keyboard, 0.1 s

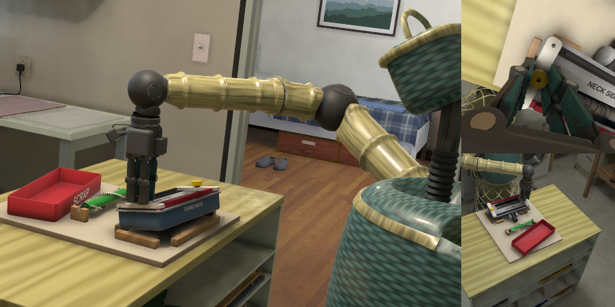R -148 451 1527, 2 100 -3, 27 2 96, 22. Camera 575, 3 22 98, 99 -11 0

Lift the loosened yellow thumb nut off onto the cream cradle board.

> a16 f2 w1 e10 x22
